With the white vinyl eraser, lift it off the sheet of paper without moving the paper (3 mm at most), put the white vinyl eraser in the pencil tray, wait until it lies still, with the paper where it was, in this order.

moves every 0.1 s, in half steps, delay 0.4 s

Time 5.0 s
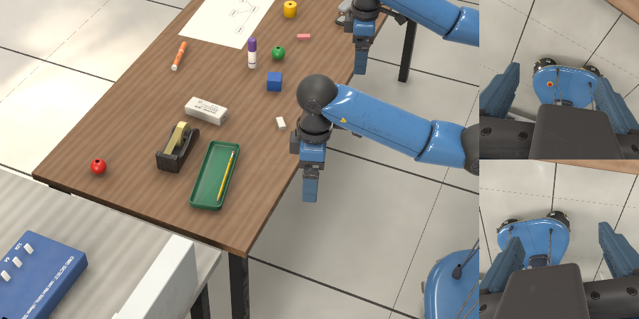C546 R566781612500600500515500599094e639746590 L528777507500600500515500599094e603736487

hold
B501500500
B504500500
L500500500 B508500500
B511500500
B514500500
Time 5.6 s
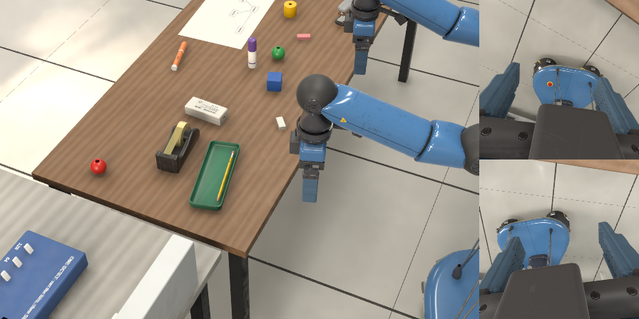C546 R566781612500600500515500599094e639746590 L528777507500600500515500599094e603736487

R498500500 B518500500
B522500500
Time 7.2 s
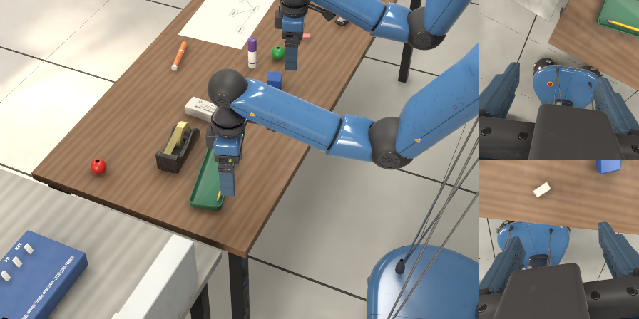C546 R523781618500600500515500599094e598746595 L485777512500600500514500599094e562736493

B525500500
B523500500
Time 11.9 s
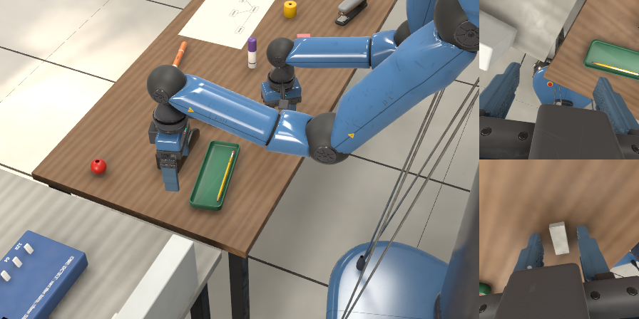C546 R518830609500600500598500520044e593751592 L459777516500600500514500599094e534736497

hold
R500492500
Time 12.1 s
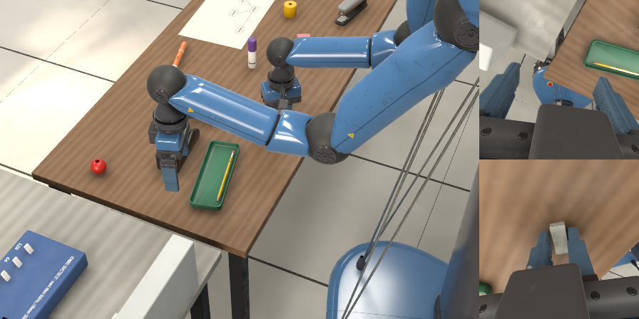C546 R518830609500600500598500520018e593751592 L459777516500600500514500599094e534736497

R500480500
R500466500
R499458496500496500500
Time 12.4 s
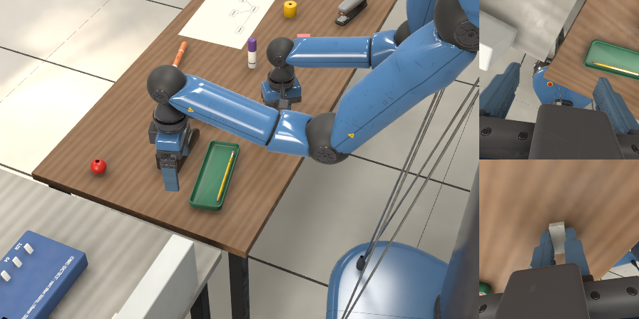C546 R518830609500600500598500520017e593751592 L459777516500600500514500599094e534736497

R491452486500484500500
R481452475500470500500
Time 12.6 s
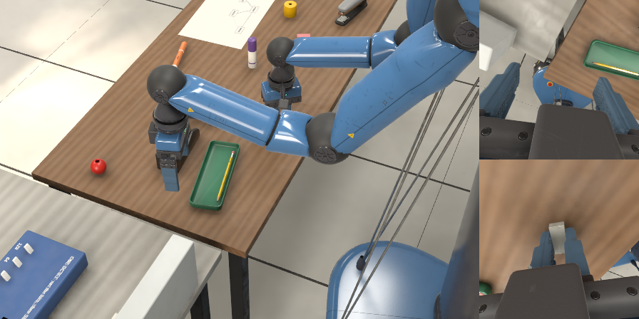C546 R518830609500600500598500520017e593751592 L459777516500600500514500599094e534736497

R470460465500464500500
R465472458500462500500
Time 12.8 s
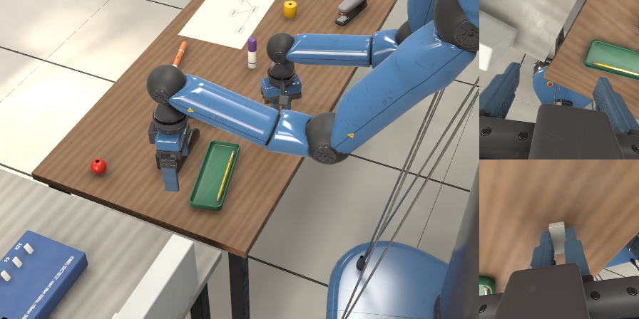C546 R518826609500600500598500520017e594751592 L459777516500600500514500599094e534736497

R462482455500462500500
R462488453498464498500
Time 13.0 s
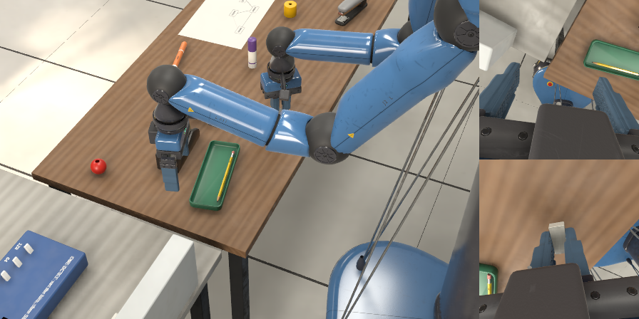C546 R518822609500600501597500523017e595751591 L459777516500600500514500599094e534736497

R460490453498464500500
R462490453500464500500
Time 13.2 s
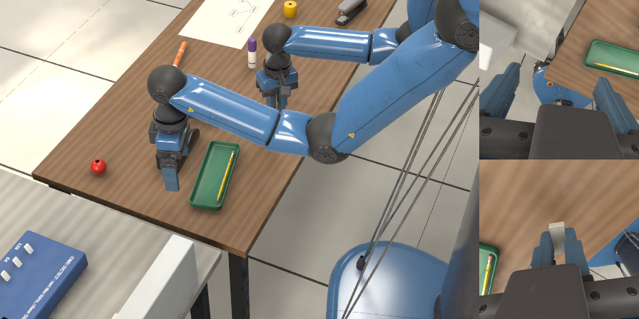C546 R514816604500600501592500539017e593751592 L459777516500600500514500599094e534736497

R462490453500464500500
R462492453498464500500
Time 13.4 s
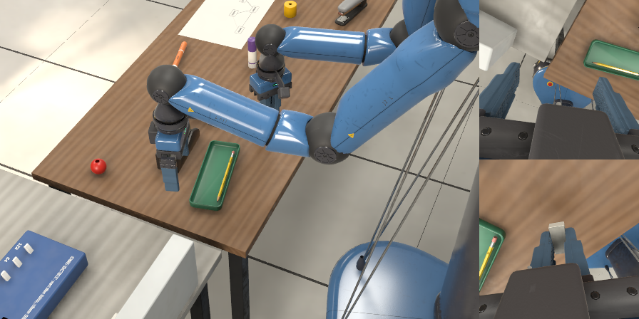C546 R511814601500600501587500549017e589751591 L459777516500600500514500599094e534736497

R459492451498462500500
R459490451500462500500
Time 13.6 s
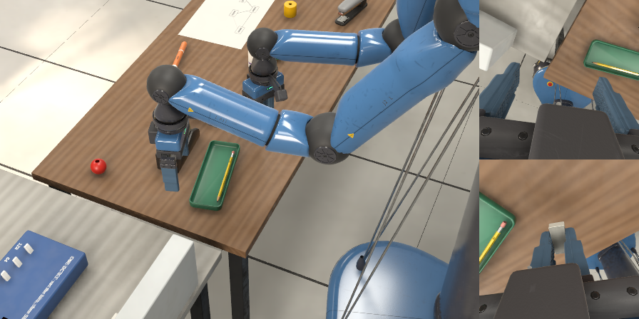C546 R505813594500600500577500564017e585750591 L459777516500600500514500599094e534736497

R464490456500464500500
R468492462498464500500
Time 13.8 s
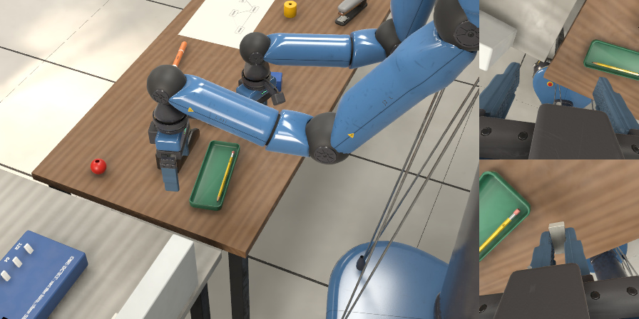C546 R501812589500600501567499574017e581750590 L459777516500600500514500599094e534736497

R473494469498464500500
R481496475500466502500
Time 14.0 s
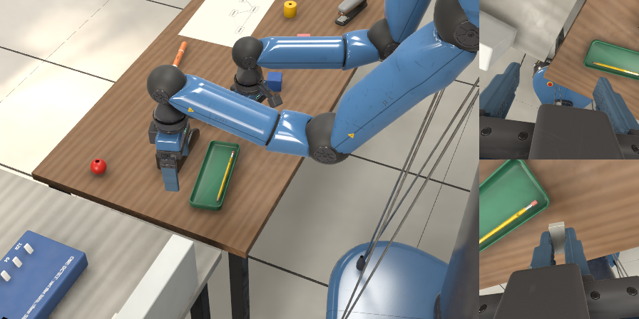C546 R496811583500600500556500583017e576749589 L459777516500600500514500599094e534736497

R491498488500480502500
R499498496500494500500
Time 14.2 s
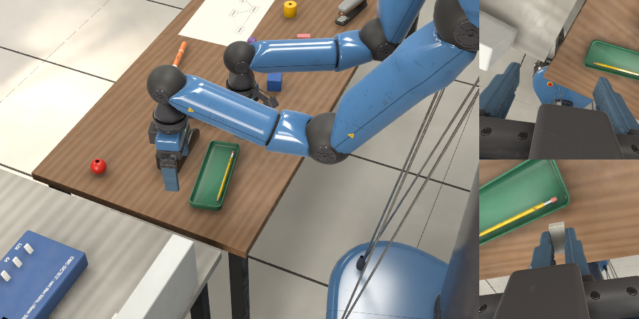C546 R493810579500600501546499589017e571747587 L459777516500600500514500599094e534736497

hold
hold
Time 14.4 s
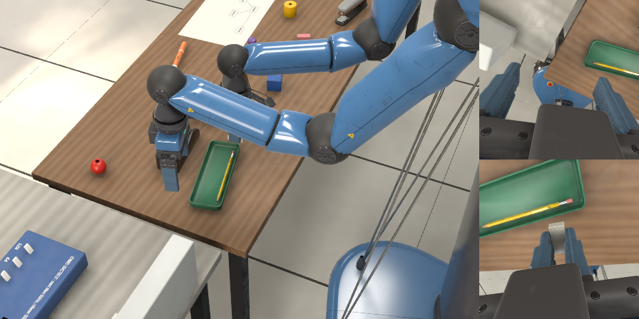C546 R489810575500600500530500595017e568746586 L459777516500600500514500599094e534736497

R484512503
R467526507
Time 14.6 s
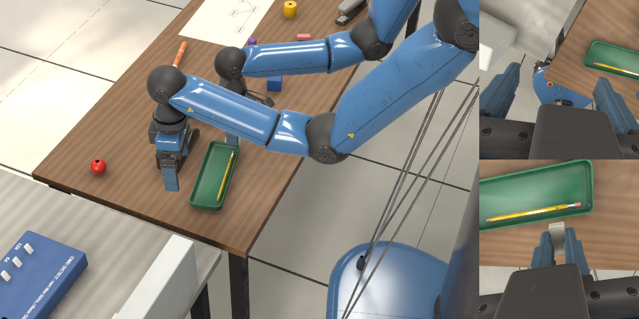C546 R487809573499600500521500598017e567746586 L459777516500600500514500599094e534736497

R455538507
R453550508500502500500
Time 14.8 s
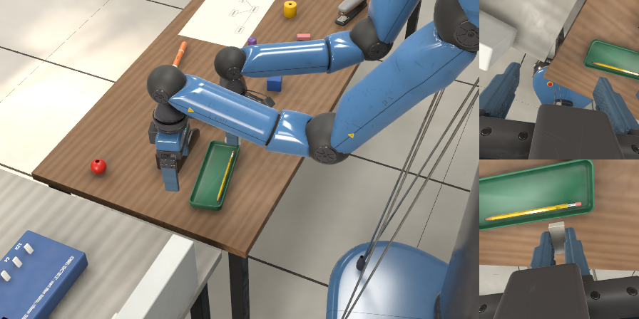C546 R487809573500600500521500598017e566746586 L459777516500600500514500599094e534736497

R468552505
R486550503
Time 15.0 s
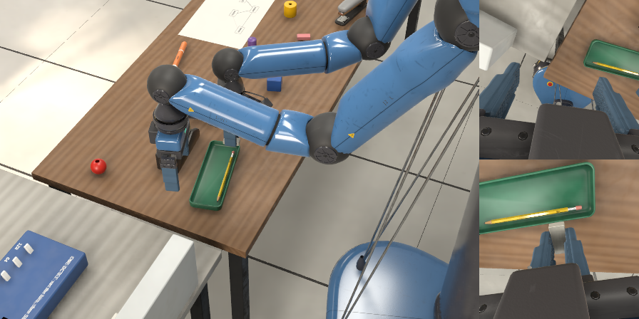C546 R485811573500600500521500598017e565745585 L459777516500600500514500599094e534736497

R496542501
R500532500
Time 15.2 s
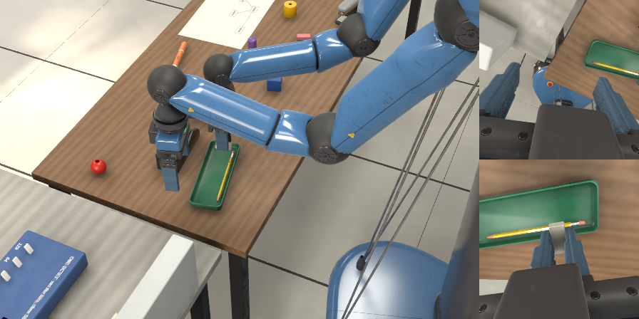C546 R480816574500600500521500598017e559743585 L459777516500600500514500599094e534736497

R502522500
R500512500
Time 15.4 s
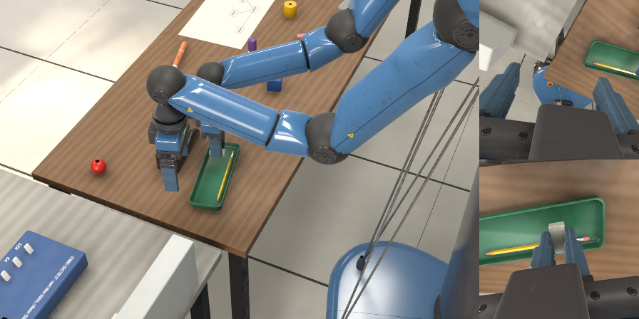C546 R477822575501600500522500598017e553739585 L458777516500600500514500599094e534736497

hold
hold
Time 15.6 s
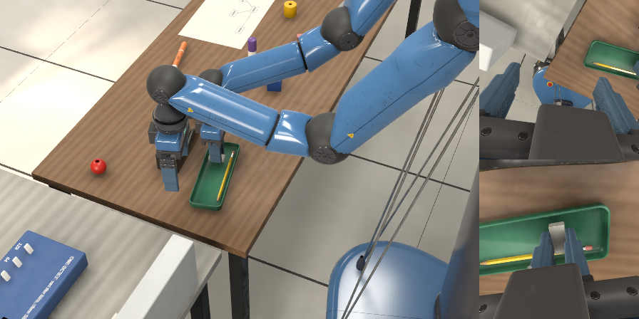C546 R477827575500600500522500598017e550738584 L459777516500600500514500599094e534736497

R502502500
hold
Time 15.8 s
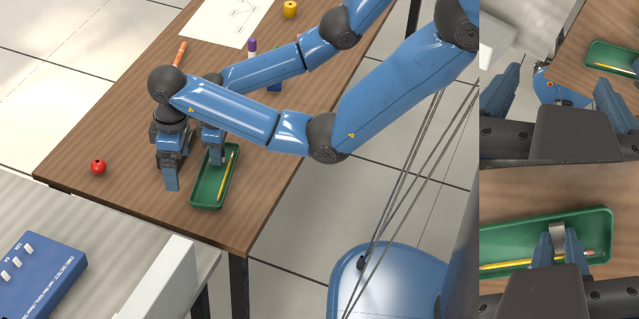C546 R477829575500600500522500598017e549737584 L459777516500600500514500599094e534736497

R502502500500500498515
R502502500500500498511
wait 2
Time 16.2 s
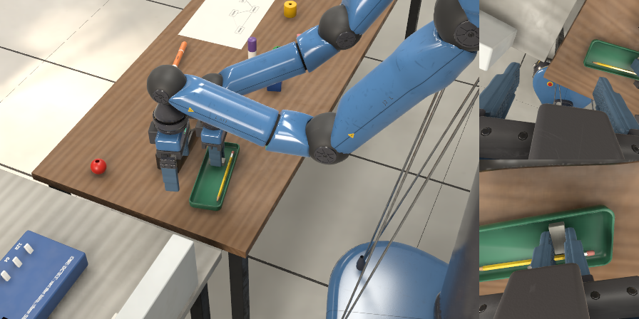C546 R477829575500600500522500598017e548737584 L459777516500600500514500599094e534736497

hold
hold
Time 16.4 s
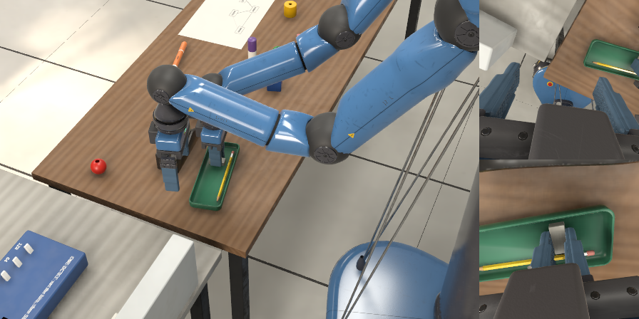C546 R477829575500600500522500598017e548736584 L459777516500600500514500599094e534736497

R500494500
R500482500
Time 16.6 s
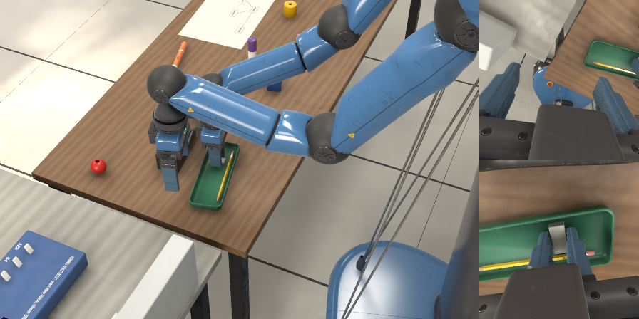C546 R477830575501600500522500598028e548736584 L459777516500600500514500599094e534736497

R500468500
R502450500
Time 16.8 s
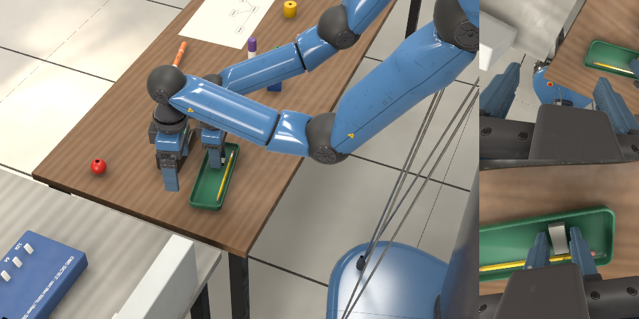C546 R477830575501600500522500598028e548736584 L459777516500600500514500599094e534736497

R502434500
R500430500
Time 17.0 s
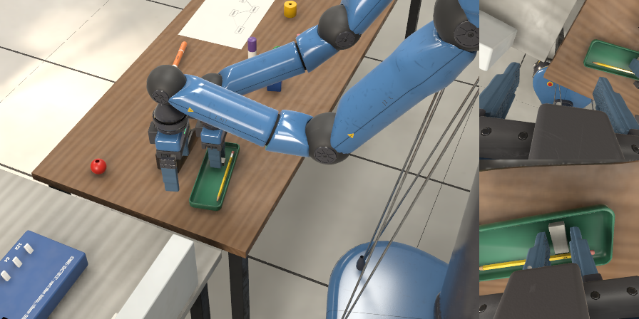C546 R477829575501600500522500598028e548736584 L459777516500600500514500599094e534736497

R500434500
R500442502
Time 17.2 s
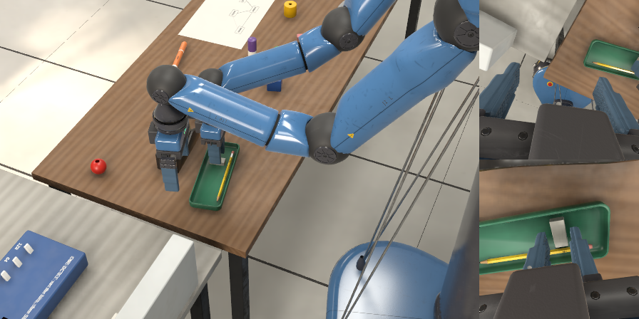C546 R477824575501600500522500598028e550738584 L459777516500600500514500599094e534736497

R500452500
R500474500
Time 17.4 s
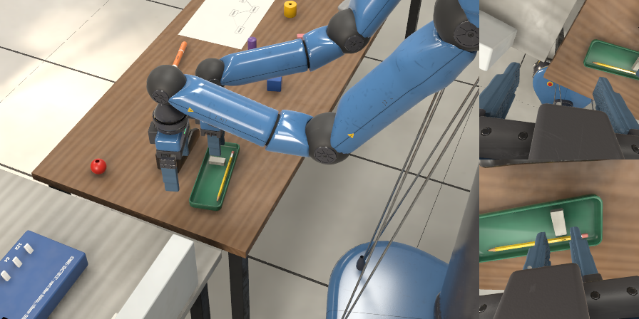C546 R477816575500600500522500598028e553740585 L459777516500600500514500599094e534736497

R500492500
hold
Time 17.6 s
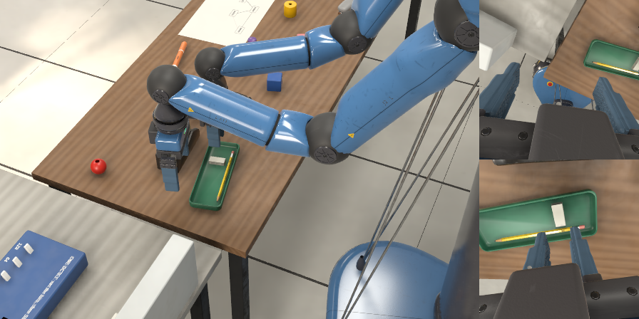C546 R477809575500600500522500598028e555741585 L459777516500600500514500599094e534736497

hold
hold
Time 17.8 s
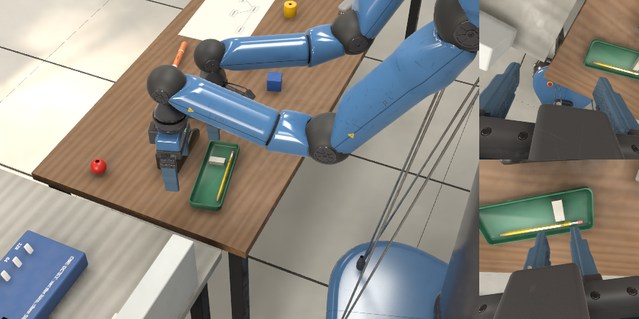C546 R477805575500600500522500598028e556741585 L459777516500600500514500599094e534736497

hold
hold
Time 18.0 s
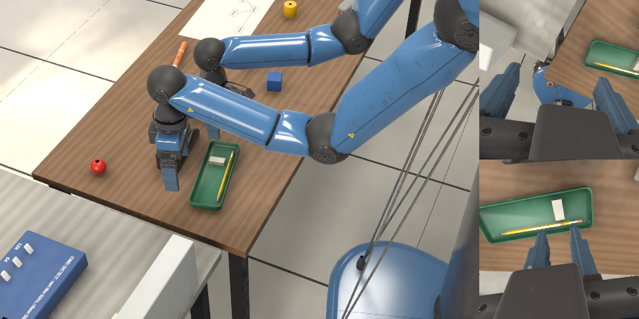C546 R477804575501600500522500598028e556741585 L459777516500600500514500599094e534736497

hold
hold
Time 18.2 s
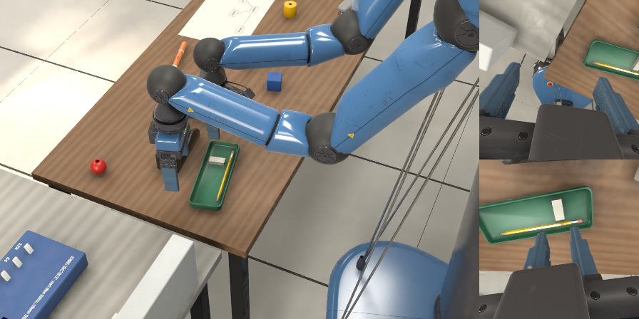C546 R477804575501600500522500598028e555741585 L459777516500600500514500599094e534736497

hold
hold
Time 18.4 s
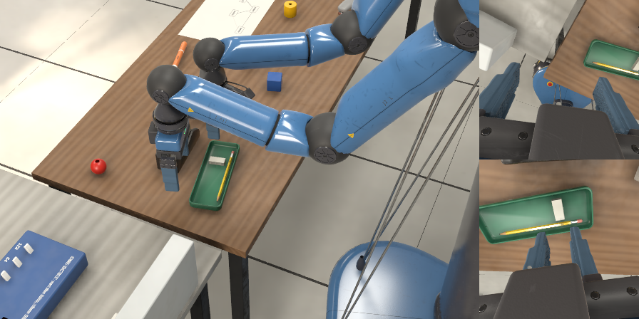C546 R477804575501600500522500598028e555741585 L459777516500600500514500599094e534736497

hold
hold
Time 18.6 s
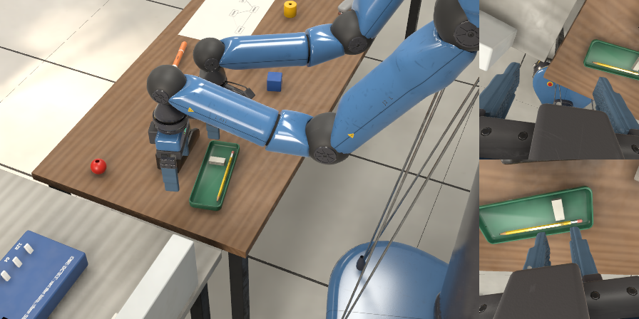C546 R477804575501600500522500598028e555741585 L459777516500600500514500599094e534736497

hold
hold
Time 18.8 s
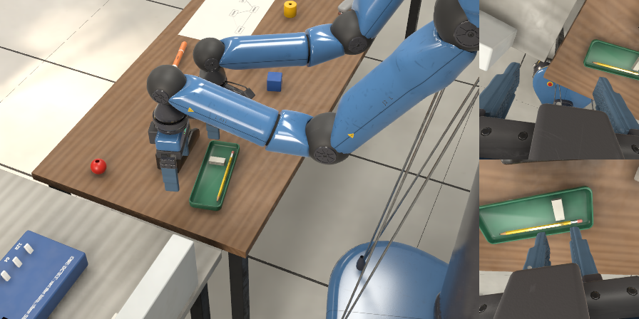C546 R477804575501600500522500598028e555741585 L459777516500600500514500599094e534736497

hold
hold
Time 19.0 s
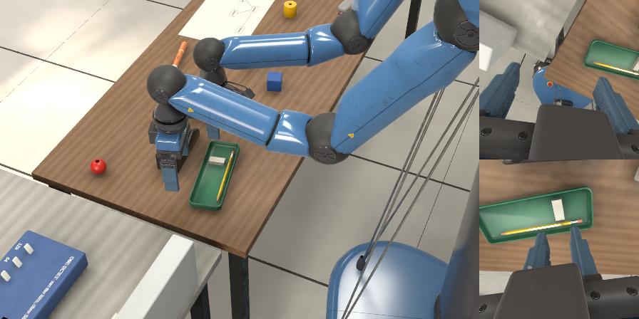C546 R477804575501600500522500598028e555741585 L459777516500600500514500599094e534736497

hold
hold
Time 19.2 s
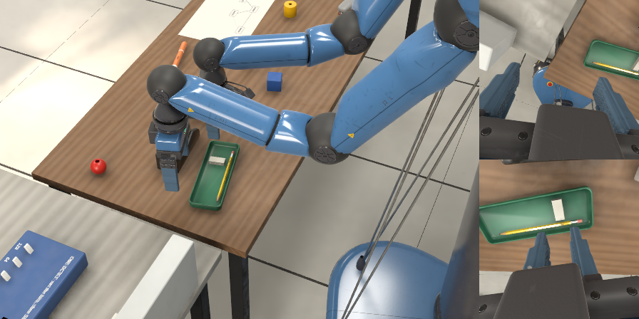C546 R477804575501600500522500598028e555741585 L459777516500600500514500599094e534736497

hold
hold
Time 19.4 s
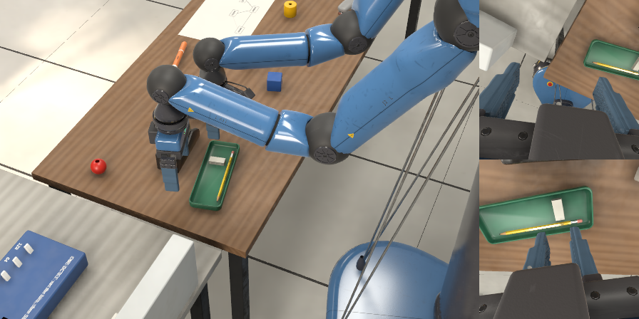C546 R477804575501600500522500598028e555741585 L459777516500600500514500599094e534736497

hold
hold
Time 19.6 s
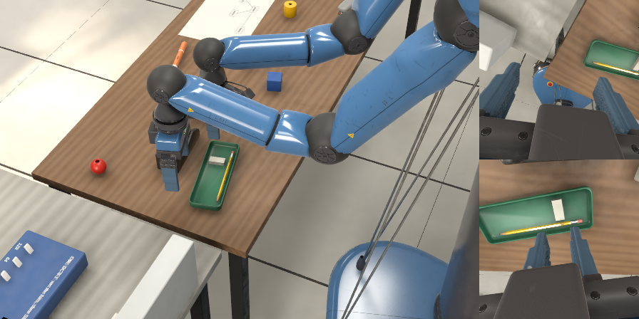C546 R477804575501600500522500598028e555741585 L459777516500600500514500599094e534736497

hold
hold
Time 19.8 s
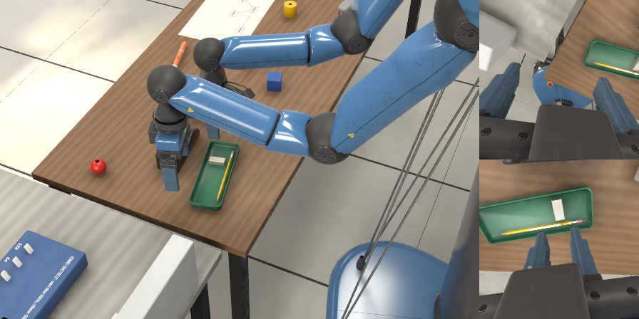C546 R477804575501600500522500598028e555741585 L459777516500600500514500599094e534736497

hold
hold
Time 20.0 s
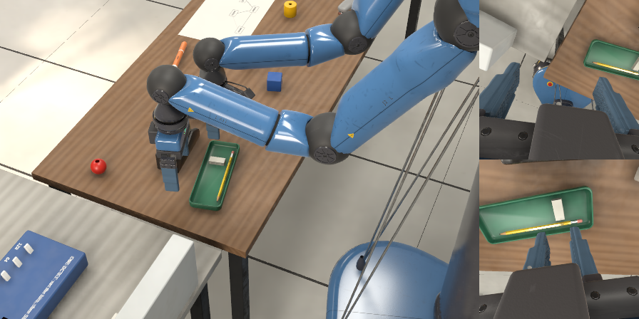C546 R477804575501600500522500598028e555741585 L459777516500600500514500599094e534736497

hold
hold
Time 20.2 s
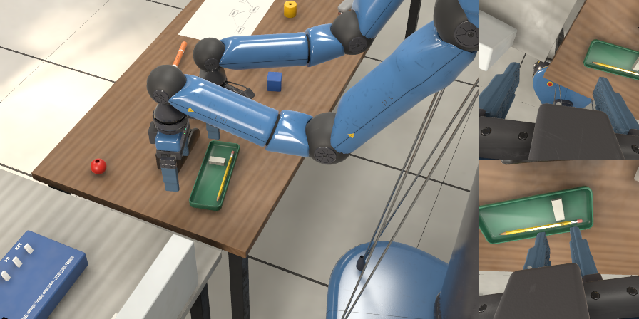C546 R477804575501600500522500598028e555741585 L459777516500600500514500599094e534736497

done
